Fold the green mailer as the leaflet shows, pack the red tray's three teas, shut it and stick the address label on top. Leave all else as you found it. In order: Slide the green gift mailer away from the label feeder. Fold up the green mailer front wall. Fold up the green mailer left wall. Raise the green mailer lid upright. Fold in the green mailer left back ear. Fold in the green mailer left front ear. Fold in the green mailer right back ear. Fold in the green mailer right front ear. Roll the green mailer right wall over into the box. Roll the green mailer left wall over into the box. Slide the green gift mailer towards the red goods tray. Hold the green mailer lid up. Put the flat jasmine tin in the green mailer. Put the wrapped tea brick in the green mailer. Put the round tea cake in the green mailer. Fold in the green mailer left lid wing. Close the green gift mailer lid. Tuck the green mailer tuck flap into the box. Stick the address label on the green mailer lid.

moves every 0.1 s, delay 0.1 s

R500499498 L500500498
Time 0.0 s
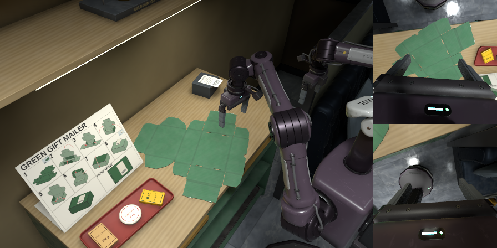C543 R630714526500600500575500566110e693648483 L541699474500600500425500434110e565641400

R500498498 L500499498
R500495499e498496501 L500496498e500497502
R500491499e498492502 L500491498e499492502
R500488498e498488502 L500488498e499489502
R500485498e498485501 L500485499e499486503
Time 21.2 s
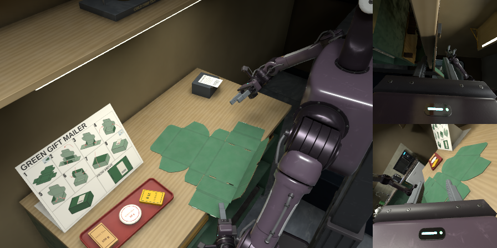C543 R552728535430518431458568560050e646656539 L531767427495500600500400500035e541692343

L503500514
L502500504
hold
hold
hold
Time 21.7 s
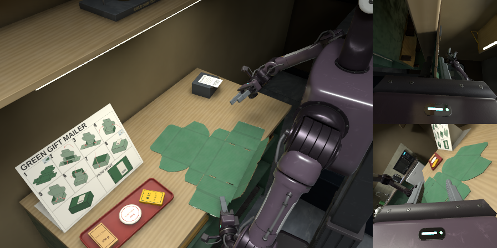C543 R552728535430518431458568560050e646656539 L532767432492500600500400500015e541693345

L500499499500500500485
hold
hold
hold
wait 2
L500498499499500499500
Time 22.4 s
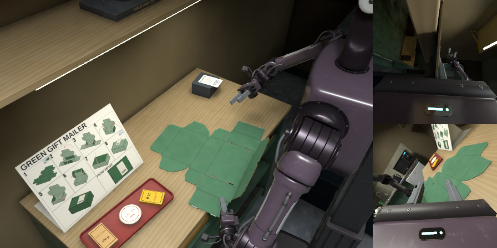C543 R552728535430518431458568560050e646656539 L532767432492500600500400500003e541692345

L498489500495500490500
L497480500491500481500e460464478
L495476500488500476500
L493473502486500472500
L492472504484501470500
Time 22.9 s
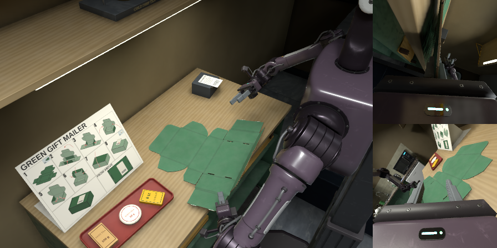C543 R551728535430518431458568560050e646656539 L529756434495520598466407517003e524674334

L491473505483501469500
L489476506484501469500
L486479506484501468500
L483482507484501468500
L481485509483500469500e485483509
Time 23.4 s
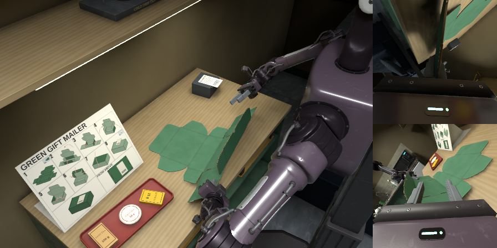C543 R552728535430518431458568560050e646656539 L522743437515546588424449540004e516653326

L480489510483500469500e482490517
L479494510484501468500e480498525
L479498510483501468500
L480503510483500469500
L481508510483500469500
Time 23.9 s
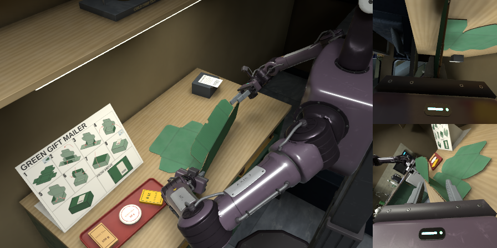C543 R551728535430518431458568560050e646656539 L509739444545552573412511546004e506652340

L483513509482501468500
L488515507484501474500
L497510503491500487500
L507503497500500502500
L518496491508501517500
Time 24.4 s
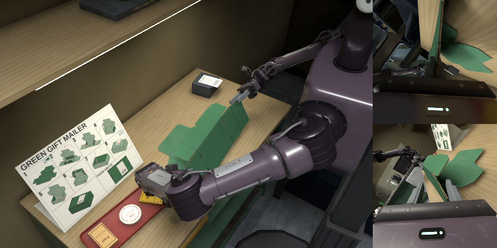C543 R551728536430518431458568560050e646656539 L502742447561547564421546541003e501656356

L524494487513500527500
L525496486516500530500e517489454
L524500487516501530500
L522504488515500531500
L520508489516499532500
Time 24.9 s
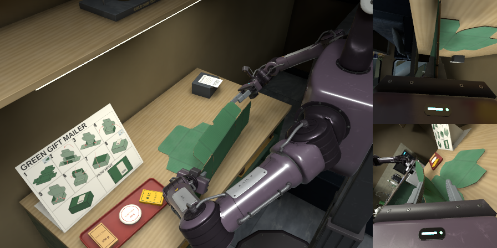C543 R552728535430518431458568560050e646656539 L517739440531552579413481546003e511650332

L519513489517499532500
L517518490517499532500
L514523491516499533500
L514524493515499533500
L512526493515499531500e509537515
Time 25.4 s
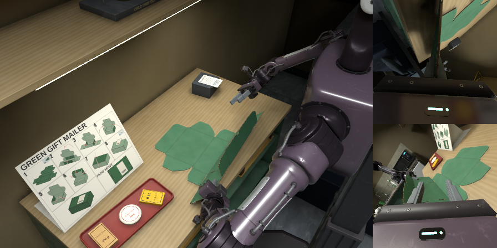C543 R551728535430518431458568560050e645656539 L526747435507537593438429533003e518659327

L513528493515498531500
L512530493515499531500
L510529494514499529500
L507525497513499526500
L505523498512499524500e546545525
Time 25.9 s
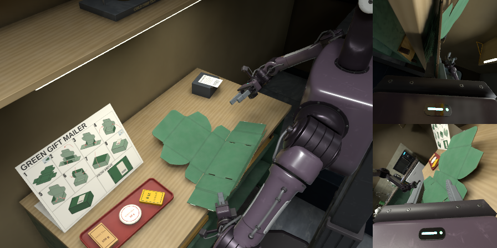C543 R552728535430518431458568560050e646656539 L531763433493508599486401507003e532685340

L504515497508499515500e537529516
L503506496
L500501498500499501500
hold
R499500498500500500520
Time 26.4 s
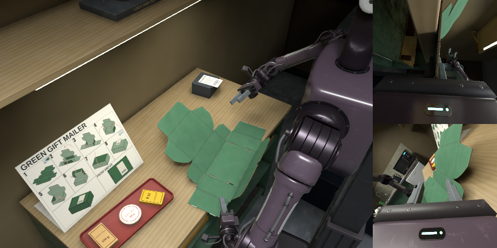C543 R552728535430518431458568560050e646656539 L532767432492500600500400500003e541692344

R485509504498499497500
R467520510496497494500
R459522512495496493500
R461520511496497492500e435515493
R466518507497497493500e441517485 L500499499
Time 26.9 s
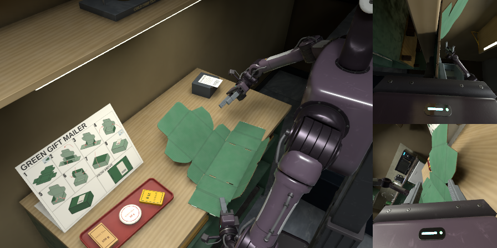C543 R536737541435520426463576553070e619664538 L531767432492500600500400500003e541692344

R470515497498498495500e449519479
R472512487499499497500e459517477
R475510478e475512483
R477509472500500499500e488508491
R478507470e492506493
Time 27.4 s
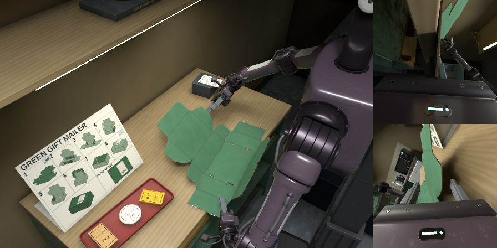C543 R520744534439521424466580550070e601671529 L531767432492500600500400500003e541692344

R480505471500500501485
R485500474501499504500
R493494477503497508465
R506484483506494514500
R518475488508491519500
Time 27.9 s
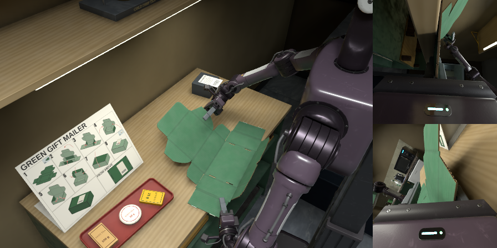C543 R514743521440517422453572551051e604671530 L531767432492500600500400500003e541692344

R523473488509490521500
R524476487510490521483
R526479486510489520500
R527482485511489519489
R527486484512491519500
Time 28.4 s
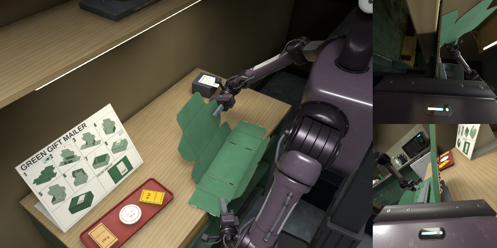C543 R527730514451512414421537550010e616661539 L532767432492500600500400500003e541692344

R528489484512494520500 L500500500500500500527
R529491484511497520500
R526494486510499518490 L501499499
R516497492506499511500
R505499497 L499500496
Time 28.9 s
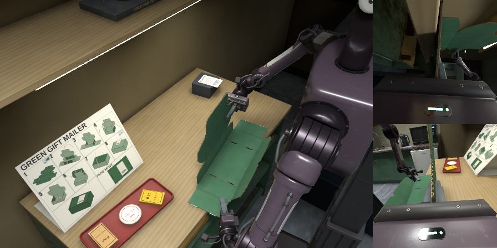C543 R540726507452513413413500548003e628653543 L532767432493500600500400500017e541692344

L500500486
R500500501 L502500476
R502499508501502500500 L504500471
R504499516501503500500 L504497471499501500520
R503500518501503500500 L505486475494504500500
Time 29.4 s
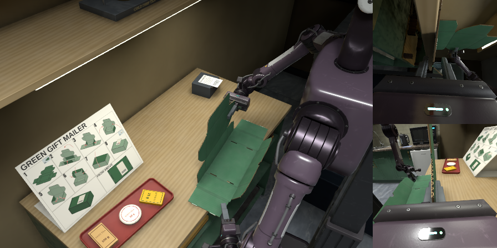C543 R541726511450513414413500550002e629654543 L533766420493501600500400501044e543690338

R502500515 L504477477489506500500
R501500515501502499500 L503474477486507499500e455443472
R502500516501503499500 L502473481484508496500
R503500519501504500500 L499474492483506491500
R504499520501504501500 L493481513484502484500
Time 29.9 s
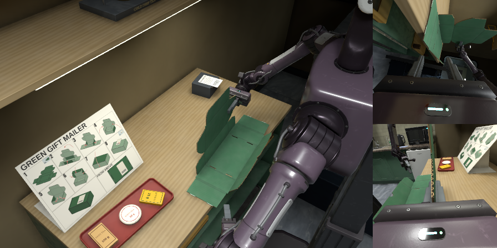C543 R541727520446513417416500554002e630654542 L533753411505528596494404528050e523659323

R505499521501503500500 L487489530486499480500
R503500521501503500500 L484492537486498478500
R502500521500504500500 L482492537486497477500
R503500520500504500500 L482491537486497477500
R503500517501503500500 L483491536486497478500
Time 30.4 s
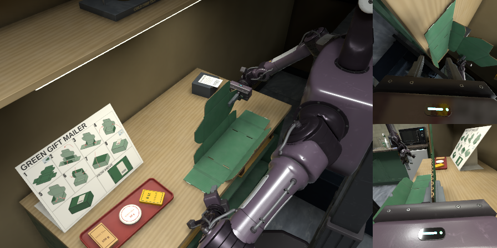C543 R543727532441513421420501560002e631656541 L524748430517548586456426550050e516652326

R502502508 L484491536486497478500
R501504501 L484491536486496477500e477501531
L483491536485496477500e477502536
L483491536486497478500e479504539
L484491535486497478500
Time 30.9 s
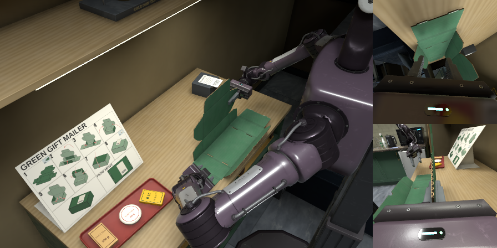C543 R544728535440513421421500561002e631658541 L514743451536558573428467561050e505653342

L483490536487497479500
L480492537489497483500
L475496537492498488500
L469500539496499494500
L465503539
